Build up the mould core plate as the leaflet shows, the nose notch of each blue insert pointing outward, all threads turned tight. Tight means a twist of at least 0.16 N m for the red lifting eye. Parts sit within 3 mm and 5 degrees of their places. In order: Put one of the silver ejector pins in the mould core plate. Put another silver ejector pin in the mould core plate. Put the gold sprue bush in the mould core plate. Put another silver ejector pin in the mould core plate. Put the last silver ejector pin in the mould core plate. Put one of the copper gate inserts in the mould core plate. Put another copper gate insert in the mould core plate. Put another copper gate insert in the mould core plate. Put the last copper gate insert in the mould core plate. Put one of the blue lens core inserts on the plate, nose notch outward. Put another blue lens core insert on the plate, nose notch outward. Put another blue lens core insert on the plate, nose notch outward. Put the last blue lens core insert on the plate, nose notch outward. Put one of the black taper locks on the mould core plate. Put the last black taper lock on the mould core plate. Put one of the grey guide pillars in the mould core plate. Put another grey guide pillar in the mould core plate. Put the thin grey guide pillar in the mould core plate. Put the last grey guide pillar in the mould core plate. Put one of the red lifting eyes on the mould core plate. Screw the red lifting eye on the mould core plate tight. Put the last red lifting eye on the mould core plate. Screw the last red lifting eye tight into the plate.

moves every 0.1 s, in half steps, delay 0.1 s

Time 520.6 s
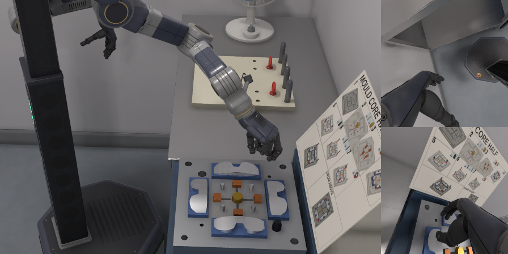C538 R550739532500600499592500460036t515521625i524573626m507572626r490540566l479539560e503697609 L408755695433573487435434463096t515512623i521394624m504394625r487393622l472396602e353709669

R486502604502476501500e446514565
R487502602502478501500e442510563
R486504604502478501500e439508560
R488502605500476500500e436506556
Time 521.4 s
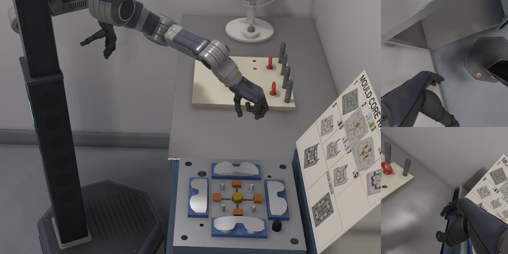C538 R545740579500600500600499495036t515521625i524573626m507572626r490540566l479539560e475701636 L408755695433573487435434463096t515512623i521394624m504394625r487393622l472396602e353709669

R487500602500478500500e435492532
R489502603500478500500e438490527
R489502603502478501500e440490521
R489502603502476501500e443488518
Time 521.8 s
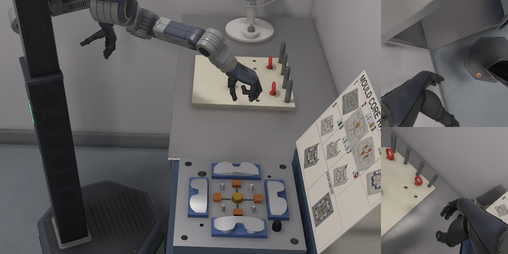C538 R543741602501600500599499512036t515521625i524573626m507572626r490540566l479539560e460700643 L408755695433573487435434463096t515512623i521394624m504394625r487393622l472396602e353709669

R487502602500476500500e448488516
R487502602500478500500
R487504602500478500500
R488510601500478500500
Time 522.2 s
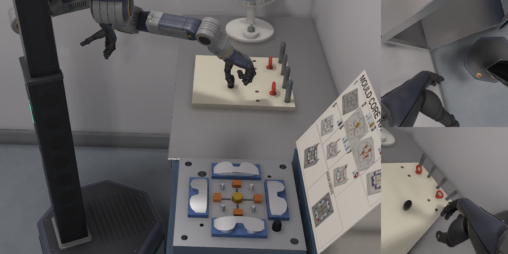C538 R540742625500600499596500529036t515521625i524573626m507572626r490540566l479539560e448698647 L408755695433573487435434463096t515512623i521394624m504394625r487393622l472396602e353709669

R489514597502478501500e473490504
R490518584502482501500e479490504
R492520568500486500500e485498500
R494524543500490500500e491506496
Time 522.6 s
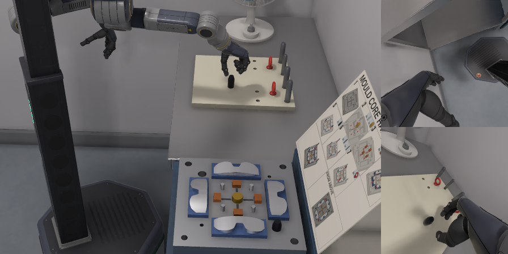C538 R537745646500600500590500543036t515521625i524573626m507572626r490540566l479539560e441696647 L408755695433573487435434463096t515512623i521394624m504394625r487393622l472396602e353709669

R496524520501494498500e496508494
R497516507
hold
R499500497502500501500
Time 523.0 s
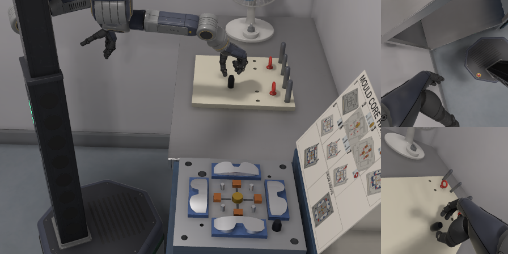C538 R537750651500600499588500547036t515521625i524573626m507572626r490540566l479539560e439697647 L408755695433573487435434463096t515512623i521394624m504394625r487393622l472396602e353709669

hold
hold
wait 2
R500498496
hold
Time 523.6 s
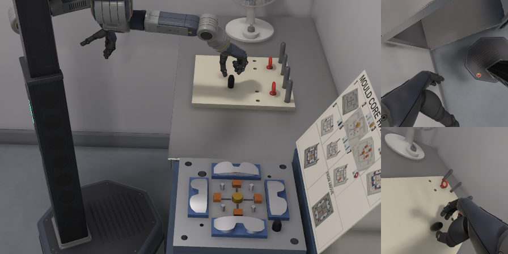C538 R537750651500600500588500547036t515521625i524573626m507572626r490540566l479539560e439697647 L408755695433573487435434463096t515512623i521394624m504394625r487393622l472396602e353709669

R500500496
hold
hold
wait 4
R497506497
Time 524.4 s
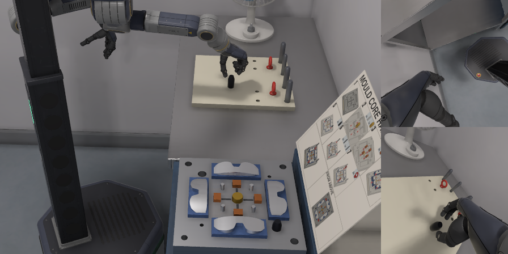C538 R537750650500600500588500547036t515521625i524573626m507572626r490540566l479539560e440697646 L408755695433573487435434463096t515512623i521394624m504394625r487393622l472396602e353709669

R497514497
R497520497
R497524497
R499522497
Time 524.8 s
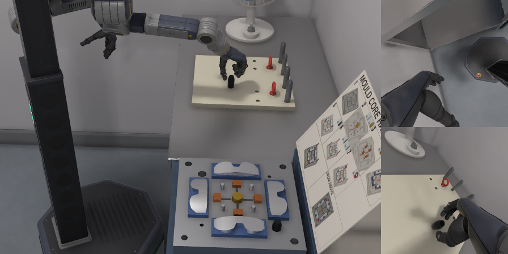C538 R537753650500600500588500547036t515521625i524573626m507572626r490540566l479539560e439699645 L408755695433573487435434463096t515512623i521394624m504394625r487393622l472396602e353709669

R499516497
R498508499
hold
hold
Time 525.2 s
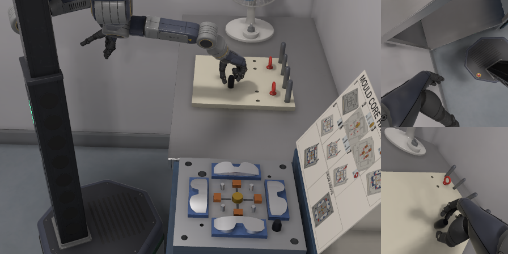C538 R537757650500600500588500547036t515521625i524573626m507572626r490540566l479539560e439700644 L408755695433573487435434463096t515512623i521394624m504394625r487393622l472396602e353709669

hold
Rt500506500i500493500m500494500
hold
Rt500506500i500493500m500494500
Rt500506500i500493500m500494500
Rt500505500i500493500m500494500
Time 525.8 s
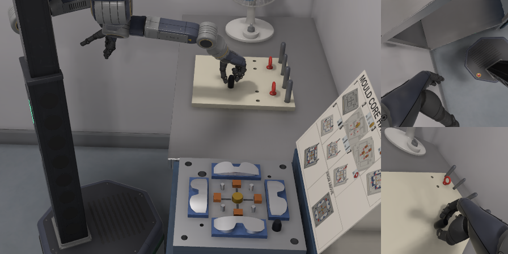C538 R537757650500600500588500547024t515527625i524566626m507566626r490540566l479539560e439700644 L408755695433573487435434463096t515512623i521394624m504394625r487393622l472396602e353709669

Rt500505499i499493499m500494499
Ri499496499m500497499
Rt501512496i499495497m499495497r500500498l500500498
Rt502519494i498492497m499493496r500500497
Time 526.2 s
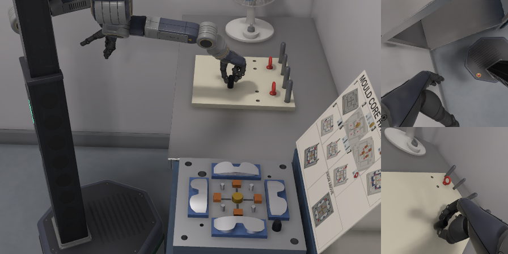C538 R537757650500600500588500547018t515529625i524561626m507562626r490540566l479539560e439700644 L408755695433573487435434463096t515512623i521394624m504394625r487393622l472396602e353709669

Rt502521493i498491497m499492496l501500497
R499490497t502519494i498490497r500500497
R500474496r500500497l501501498
R504464484500508500500l500500498
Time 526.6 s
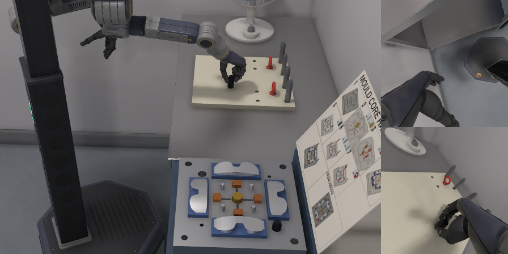C538 R537756650500600500588500547016t515531624i524562626m506562625r490540563l479540557e439700644 L408755695433573487435434463096t515512623i521394624m504394625r487393622l472396602e353709669

R512464464500524500500r500500497l500500498e508474518
R519468441500538500500e511468522
R521472426500548500500r500501497l500501498e515468521
R519476419500554500500e518468520
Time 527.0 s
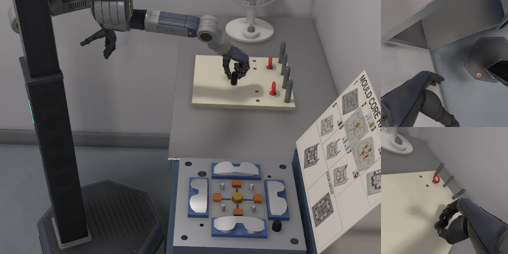C538 R540749643500600500595500531016t515531624i524562626m506562625r490540560l479540554e441695648 L408755695433573487435434463096t515512623i521394624m504394625r487393622l472396602e353709669

R516478418500556500500e520466519
R514482417500556500500r500501498l500501498e526468517
R509486418498554499500e528468516
R506488416498554499500
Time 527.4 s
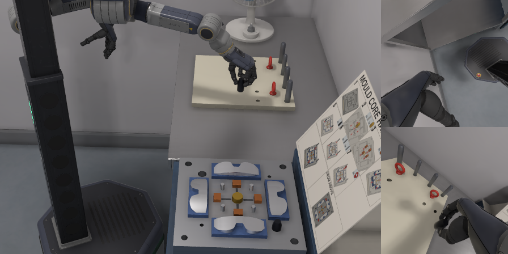C538 R544744625500600501599500489016t515531624i524562626m506562625r490541557l478541552e445688652 L408755695433573487435434463096t515512623i521394624m504394625r487393622l472396602e353709669

R503488417500556500500t501518494r500502499
R499488418500556500500
R495490416498556499500
R490490416498556499500
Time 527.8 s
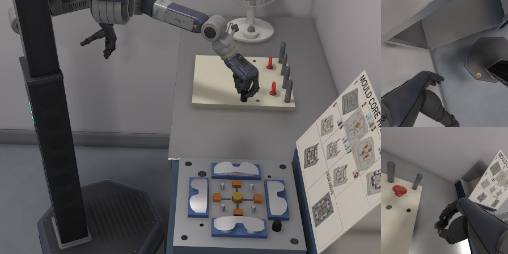C538 R545742607500600500586500449016t514531624i524561625m506562625r490543556l478542551e453683654 L408755695433573487435434463096t515512623i521394624m504394625r487393622l472396602e353709669

R486488417500556500500
R482488415500556500500e546492493
R480490416500554500500e549494490
R475490417500554500500e549500485
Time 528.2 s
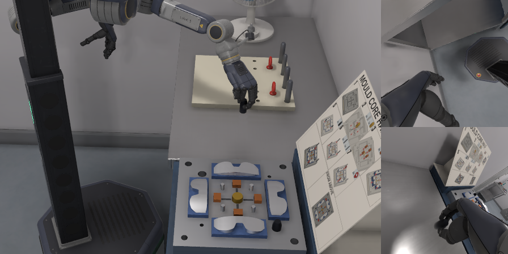C538 R542740588500600500556500417016t514531624i524561625m506562625r490543556l478542551e462681653 L408755695433573487435434463096t515512623i521394624m504394625r487393622l472396602e353709669

R472488415500556500500e553502480
R467488416500556500500e556500477
R463490416499556502500e558502474
R459490415499556502500e560502468
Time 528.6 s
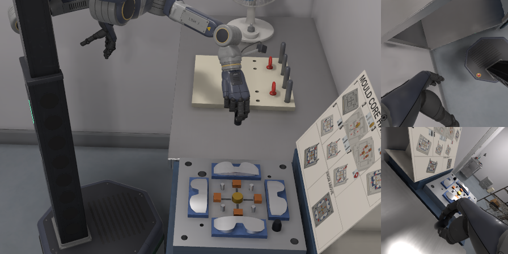C538 R537738570500600500517500401016t514531624i524561625m506562625r490543556l478542551e474681649 L408755695433573487435434463096t515512623i521394624m504394625r487393622l472396602e353709669

R457492414500554500500e562502463
R453494414500554500500e565500457
R447494416500556500500e565500451
R445498417498554499500e561502445
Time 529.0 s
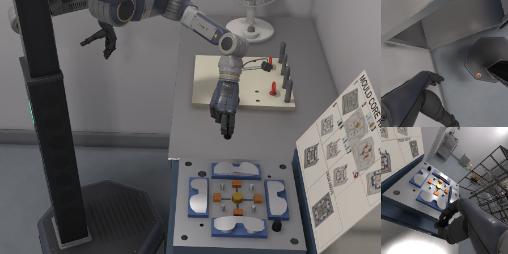C538 R527737551500600501474501403016t514531624i524561625m506562625r490543556l478542551e488681641 L408755695433573487435434463096t515512623i521394624m504394625r487393622l472396602e353709669

R443504417499552502500e560504436
R446516426499548502500e553508433
R455530441500538500500
R465536458500526500500
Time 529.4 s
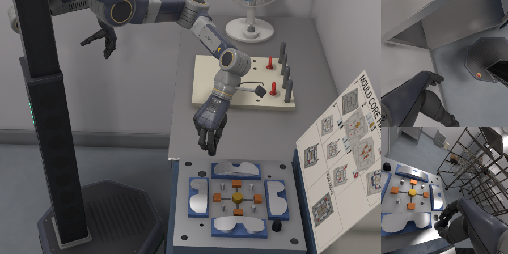C538 R515738533500600500438500421016t514531624i524561625m506562625r490543556l478542551e501682627 L408755695433573487435434463096t515512623i521394624m504394625r487393622l472396602e353709669

R477532476498516499500
R487522488498508499500
hold
hold
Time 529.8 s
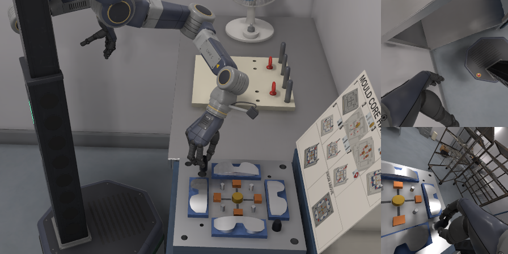C538 R510745526500600500428500431016t514531624i524561625m506562625r490543556l478542551e504686620 L408755695433573487435434463096t515512623i521394624m504394625r487393622l472396602e353709669

R497498501500500500500
hold
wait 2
R499498502
hold
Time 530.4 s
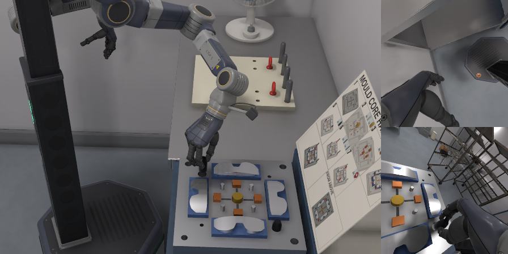C538 R510746526500600500427500431016t514531624i524561625m506562625r490543556l478542551e504686619 L408755695433573487435434463096t515512623i521394624m504394625r487393622l472396602e353709669

R497498501
hold
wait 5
R498502499
R496506499
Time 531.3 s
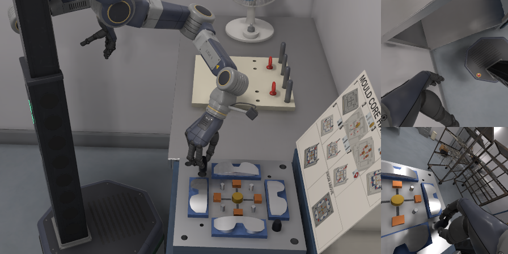C538 R510746527500600500427500431016t514531624i524561625m506562625r490543556l478542551e504686620 L408755695433573487435434463096t515512623i521394624m504394625r487393622l472396602e353709669

R497508497501500503500
R497508497
R498506499
R497504501
